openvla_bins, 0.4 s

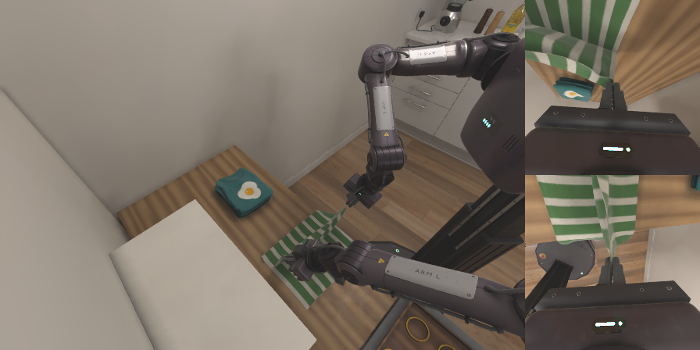R 322 102 915, -12 52 84, -65 -68 33, 2. L 84 264 785, -46 28 84, -58 62 -53, 2. Base. Camera 1725, -3 -66 -75

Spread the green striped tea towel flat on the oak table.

139 151 134 129 126 130 0 139 151 134 126 136 132 0 128 128 128
